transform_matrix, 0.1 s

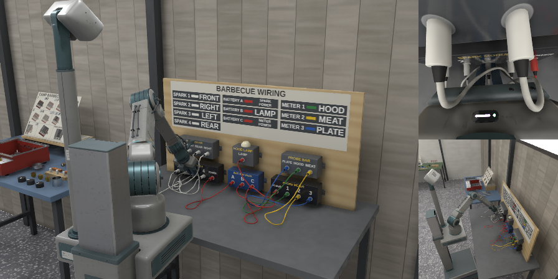R 737 153 51, 60 -8 -80, -15 -99 -1, 13. Camera -1039 -738 773, 88 40 -27, 41 -91 -2
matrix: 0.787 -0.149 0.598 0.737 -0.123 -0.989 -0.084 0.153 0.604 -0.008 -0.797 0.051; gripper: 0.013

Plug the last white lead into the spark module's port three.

matrix: 0.784 -0.143 0.604 0.734 -0.121 -0.990 -0.077 0.157 0.609 -0.013 -0.793 0.051; gripper: 0.000
